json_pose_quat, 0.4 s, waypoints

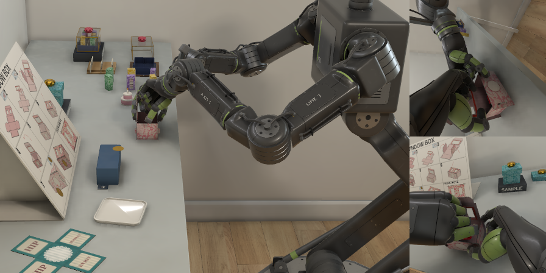R 562 -31 857, 7 76 -64, 100 -8 1, 31, tips 15 20 124, 15 88 125, 6 45 63, -10 43 56, -22 42 51. L 578 13 872, 61 1 -79, 0 100 1, 25, tips 18 -18 106, 17 -72 108, 7 -44 74, -10 -41 65, -21 -39 59. Base. Camera 570 1713 1576, -8 -91 -41, -100 8 4
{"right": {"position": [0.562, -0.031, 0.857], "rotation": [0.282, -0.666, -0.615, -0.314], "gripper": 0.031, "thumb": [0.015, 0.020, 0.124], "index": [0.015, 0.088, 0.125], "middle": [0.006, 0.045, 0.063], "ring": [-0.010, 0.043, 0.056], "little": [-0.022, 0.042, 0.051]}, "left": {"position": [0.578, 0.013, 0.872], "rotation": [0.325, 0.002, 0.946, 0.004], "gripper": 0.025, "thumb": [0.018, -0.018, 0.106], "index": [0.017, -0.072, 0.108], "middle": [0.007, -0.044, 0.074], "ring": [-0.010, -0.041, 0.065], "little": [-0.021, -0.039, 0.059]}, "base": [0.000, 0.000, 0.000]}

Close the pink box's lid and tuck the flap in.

{"right": {"rotation": [0.283, -0.667, -0.614, -0.314], "gripper": 0.017, "thumb": [0.016, 0.030, 0.123], "index": [0.015, 0.079, 0.126], "ring": [-0.010, 0.043, 0.055]}, "left": {"position": [0.563, 0.056, 0.891], "rotation": [0.311, -0.026, 0.950, -0.011], "gripper": 0.021, "thumb": [0.018, -0.021, 0.106], "index": [0.017, -0.073, 0.108], "ring": [-0.010, -0.040, 0.066], "little": [-0.021, -0.040, 0.059]}}
